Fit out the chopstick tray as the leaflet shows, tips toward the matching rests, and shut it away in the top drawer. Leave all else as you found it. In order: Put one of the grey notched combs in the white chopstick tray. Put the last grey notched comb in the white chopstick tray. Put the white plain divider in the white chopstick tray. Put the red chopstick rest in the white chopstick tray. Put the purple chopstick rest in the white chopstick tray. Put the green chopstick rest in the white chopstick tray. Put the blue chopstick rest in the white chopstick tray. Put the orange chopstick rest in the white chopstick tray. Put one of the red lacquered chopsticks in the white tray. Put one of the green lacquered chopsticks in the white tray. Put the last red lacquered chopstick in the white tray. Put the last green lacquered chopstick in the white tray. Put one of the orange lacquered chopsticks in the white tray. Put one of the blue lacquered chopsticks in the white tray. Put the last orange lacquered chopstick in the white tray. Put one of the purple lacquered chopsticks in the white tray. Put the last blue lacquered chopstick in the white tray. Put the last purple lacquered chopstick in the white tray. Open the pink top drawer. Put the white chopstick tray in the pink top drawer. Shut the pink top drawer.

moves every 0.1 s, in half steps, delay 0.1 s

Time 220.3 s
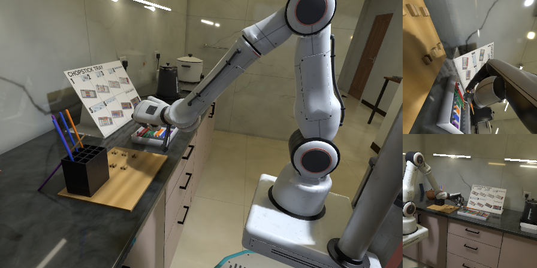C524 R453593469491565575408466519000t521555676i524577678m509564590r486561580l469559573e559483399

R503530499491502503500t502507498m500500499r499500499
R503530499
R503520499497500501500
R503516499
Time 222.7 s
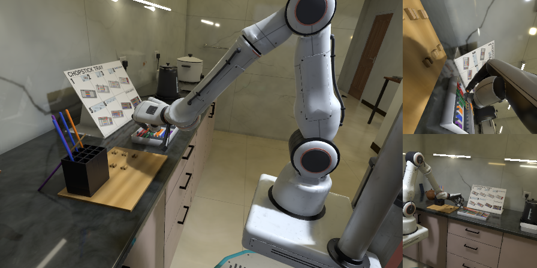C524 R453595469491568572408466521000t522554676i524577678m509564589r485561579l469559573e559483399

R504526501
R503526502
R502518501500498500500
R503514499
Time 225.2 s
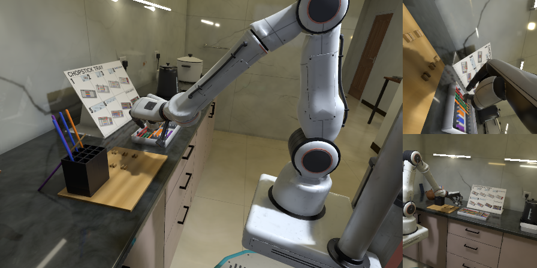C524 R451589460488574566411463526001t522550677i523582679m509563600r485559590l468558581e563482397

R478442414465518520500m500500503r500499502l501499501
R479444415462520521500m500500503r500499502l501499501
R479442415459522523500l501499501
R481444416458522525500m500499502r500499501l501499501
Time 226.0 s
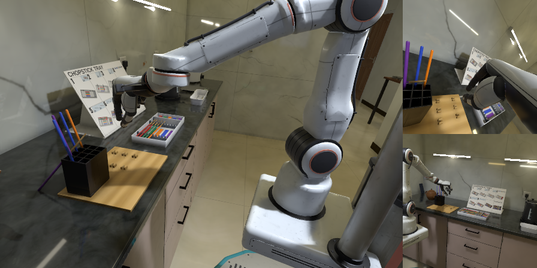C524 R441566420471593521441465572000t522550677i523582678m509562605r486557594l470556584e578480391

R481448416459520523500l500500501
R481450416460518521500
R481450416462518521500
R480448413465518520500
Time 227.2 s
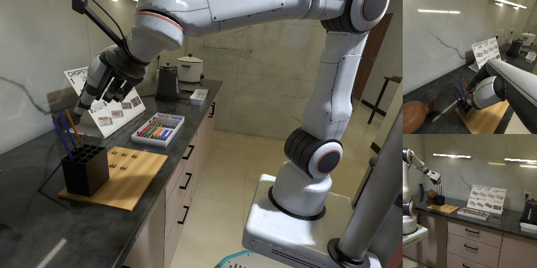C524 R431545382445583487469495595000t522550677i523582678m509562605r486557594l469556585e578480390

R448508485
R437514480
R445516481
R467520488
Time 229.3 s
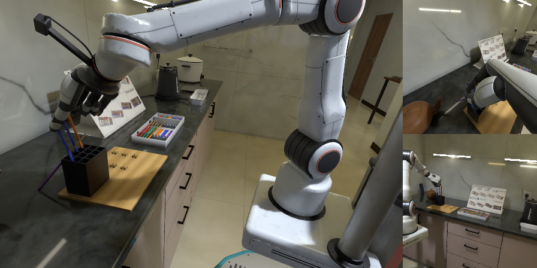C524 R418554378445583487469495595000t521553677i523578678m509562601r486558590l470556581e564482386

hold
hold
hold
R503496502
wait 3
Rt500501500i500499500
Rt499500500i500499500
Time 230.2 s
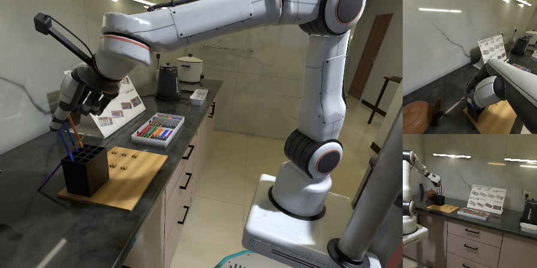C524 R418554378445583487469495595000t521553677i523578678m509562600r486558589l470557581e564482386

Rt500499500i500501500
Rt500498500i500502500
Rt501497500i500503500
hold
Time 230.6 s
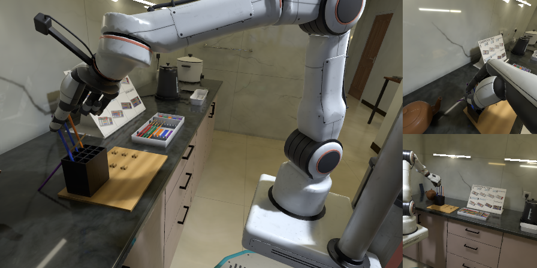C524 R418554378445583487469495595000t521551677i523579679m509562600r486558589l470557581e564482386

Rt500499500i499503500m500500503r500500502l500499502
Rt500501500r500500503l500500502
Rm500500503l500500502
R501498503m500500503r500500503l501500502
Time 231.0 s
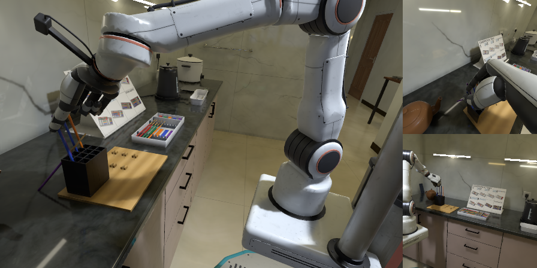C524 R418554378445583487469495595000t521550677i522582679m509562602r486557591l469556582e564482386

Rt500506500i501493500l501499502
hold
R502498501t500506500i501492500r500500501
Rt500505499
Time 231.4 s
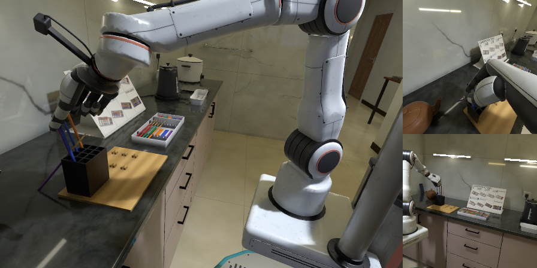C524 R418554378445583487469495595000t522555677i523577679m509562605r486557593l470555584e564482386

Rt500503499i501495499m500500499r500500499l500500499
Rt500503499m500500498r500500497l500501498
hold
Rm500500498l501500498
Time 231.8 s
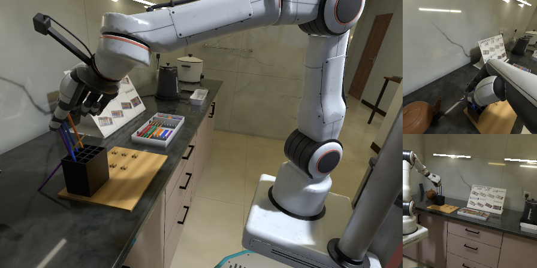C524 R418554378445583487469495595000t521556677i524574679m509562603r486557592l469556583e563482386

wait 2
Ri500498499
Rt500499500i500502500m500500501r500500501l500500501
Rt500496500i499507500m499500503r500500503l500500502
Rt500494500i498511501l500500503
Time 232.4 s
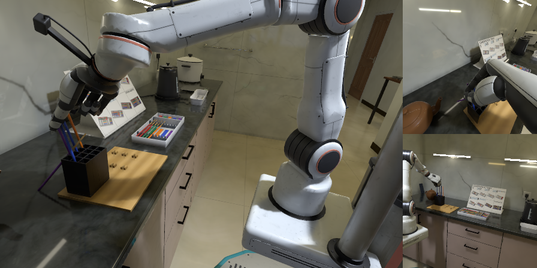C524 R418554378445583487469495595000t521556677i523576679m509562603r486557591l470556582e563482386

Ri499506500
Rm500500501
Ri500499499
hold
R502490501
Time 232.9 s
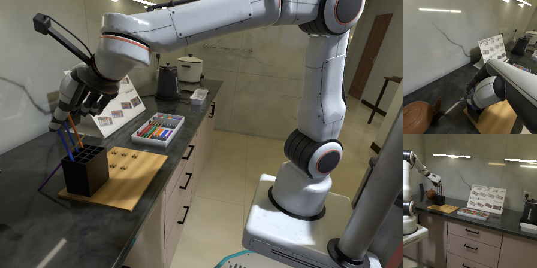C524 R418554378445583487469495595000t521551677i523582678m509562606r486557594l470556585e563482386

R498476499
R497466498
R497464498
R498474499
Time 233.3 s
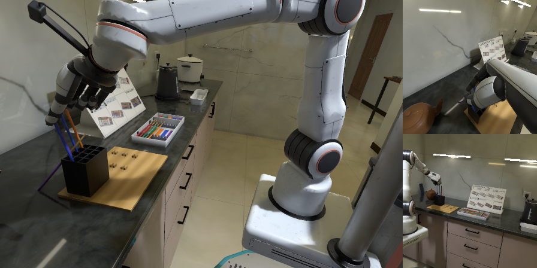C524 R417549378445583487469495595000t521551677i523582678m509562606r486557594l470556585e564482386

R502488501
R502496501
hold
hold
R532496514
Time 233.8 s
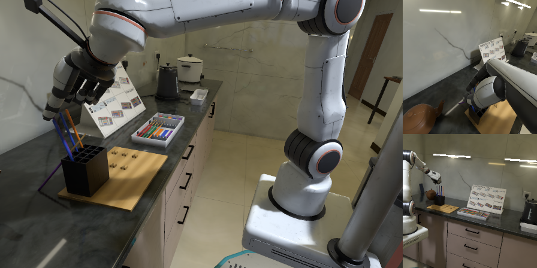C524 R416547377445583487469495595000t521551677i523582678m509562606r486557594l470556585e563482386

R561494523
R572488525
R564492523
R538496515
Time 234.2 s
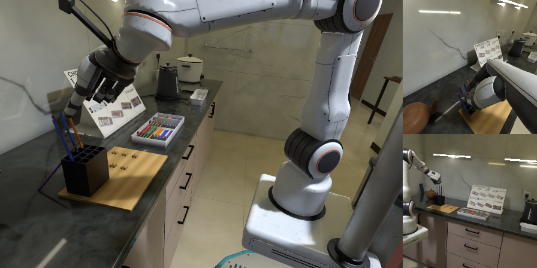C524 R428545381445582487469495595000t521551677i523582678m509562606r486557594l470556585e574480389

hold
R502502501
R502500501
R498500499
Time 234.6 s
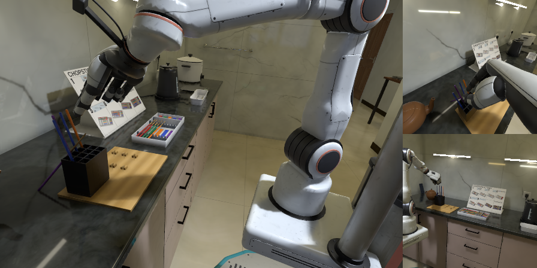C524 R431545383445583487469495595000t521551677i523582678m509562606r486557594l470556585e578480390

R475502491
R450508484
R441514481
R447516482
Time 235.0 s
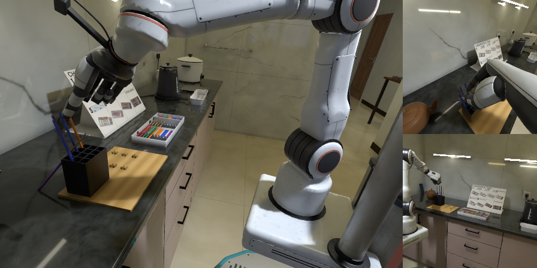C524 R424547380446583487469495595000t521551677i523582678m509562606r486557594l470556585e572480388

R469518489
R489522498
R503522502
R507520504
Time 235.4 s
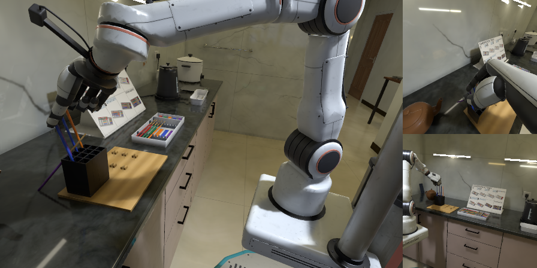C524 R417552378446583487469495595000t521551677i523582678m509562606r486557594l470556585e564482386

R505510503500498500500
hold
hold
Rt500503500i500498500
Rt500505500i501496500
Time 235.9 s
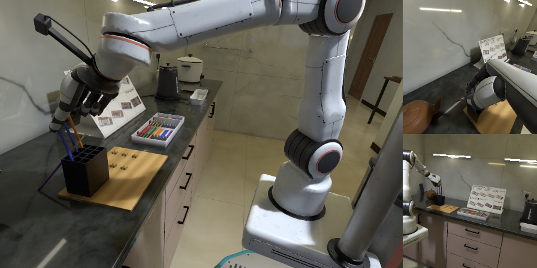C524 R418554378446583486468495595000t521551677i523582678m509562606r486557594l470556585e564482386

Rt500505500i501495500
Rt500505500i501495500
Rt500503499i500498499m500500499r500500499l500500499
Rm500500497r500500498l500500498
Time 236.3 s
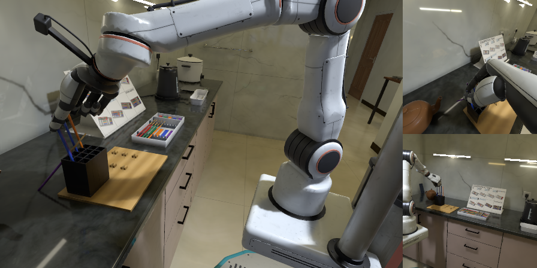C524 R418554378446583486468495595000t522554677i523579679m509562606r486557594l470556585e564482386

Rm500500496r500501496l501500497
Rm500500496l501500497
hold
hold
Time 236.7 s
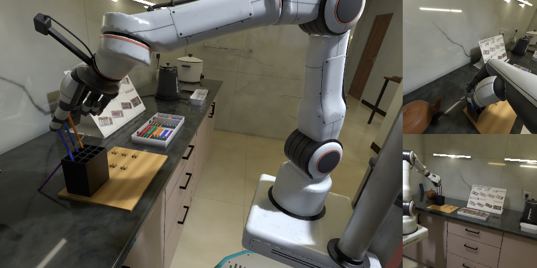C524 R418554378446583486468495595000t522554677i523579678m509562601r486558590l470556581e564482386

Rt500501500i500499500
Rt500501500i500501500m500500501l500500501
Rt500499500
Rt500498500i500502500
Rt500497500i500502500
hold
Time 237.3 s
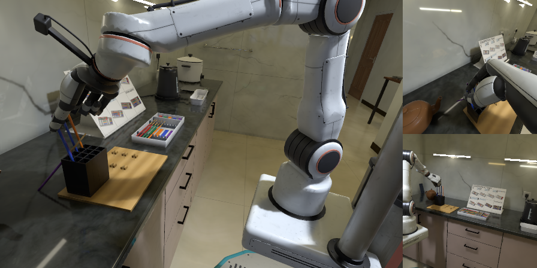C524 R418554378446583486468495595000t521553677i523580678m509562602r486558590l470556582e564482386

Rt500498500m500500501r500500502l500500501
Rm500500502r500500503l500500502
Rm500500503
R502498501r500499502
Rt500506500i500495500m500500502l501500501
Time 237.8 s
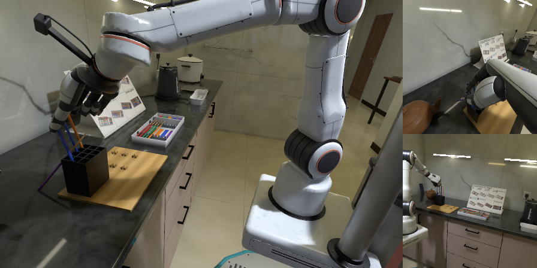C524 R418554378446583486468495595000t521551677i523582678m509562604r486558592l469556584e564482386

hold
R502498501t500506500i500494500
Rt500502499i500498499
Rt501503498i501497498m500500497r500500498l500500498
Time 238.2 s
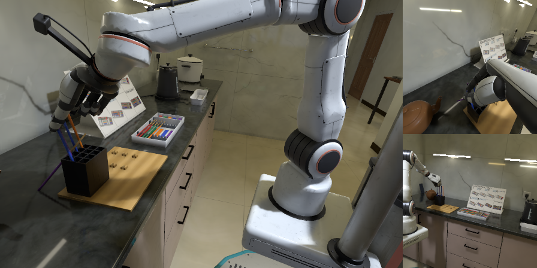C524 R418554378446583486468495595000t521554678i523579679m509562606r486557593l470556584e564482386

Rm500500496r500501497l500500497
Rt500503499m500500496r500501497
Ri500497500m500500497r499501497l500501498
hold
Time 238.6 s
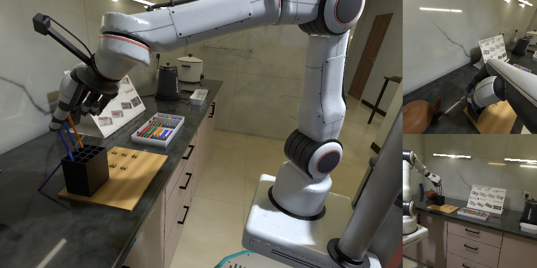C524 R418554378446583486468495595000t521554677i523579678m509562602r486558590l470556582e563482386

hold
hold
Rt501507498i501494498m500500498r500500499l501500499
Rt501509498i501492497m500500496r500501496l501501497
Ri501492497m500500496l501501497
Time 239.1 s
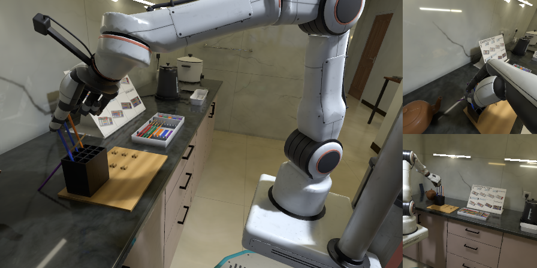C524 R418554378446583486468495595000t521555677i523578678m509562599r486558589l470557580e563482386

Rm500500496r500501496l501501497
R500488500m500500496r500501496l500501497
R498476499t501508497m500500496r500501496l500501497
R498466499m500500496r500501496l500501497
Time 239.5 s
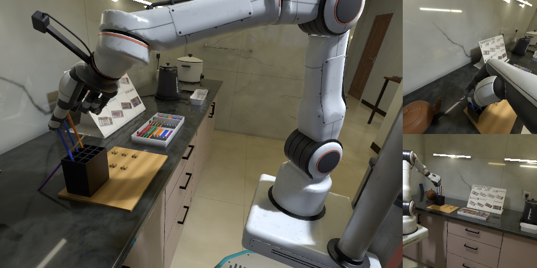C524 R417553378446583486468495595000t521555677i523578678m509562594r486559583l469559576e563482386

R497462498
R498472499m500501497r500502498l500500498
hold
hold
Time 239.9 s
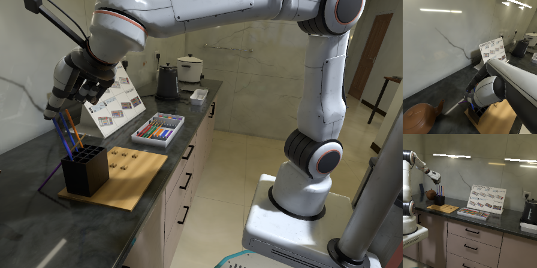C524 R417547377446583487468495595000t521555676i523578678m509563590r486561580l469559573e564482386

R497470498
R492436495
R488410492
R487402494
